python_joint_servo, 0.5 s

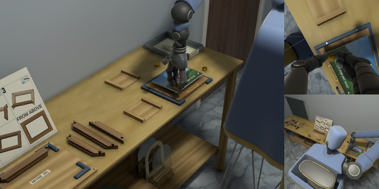R joints 112 27 -125 129 -59 0 -147, 561 -96 69, 1 0 -100, 90 -44 1, 26, tips 0 -25 176, 15 23 178, -15 24 178. Torso joints 650. Base. Camera -494 1402 1253, 53 -63 -56, -76 -65 0
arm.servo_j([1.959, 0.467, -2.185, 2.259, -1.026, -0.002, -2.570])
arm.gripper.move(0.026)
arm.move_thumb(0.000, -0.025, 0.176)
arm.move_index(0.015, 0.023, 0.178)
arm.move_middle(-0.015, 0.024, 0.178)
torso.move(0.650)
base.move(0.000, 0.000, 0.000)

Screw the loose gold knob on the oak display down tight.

arm.servo_j([1.956, 0.470, -2.183, 2.257, -1.026, 0.000, -2.548])
arm.gripper.move(0.018)
arm.move_index(0.015, 0.012, 0.178)
arm.move_middle(-0.015, 0.016, 0.178)
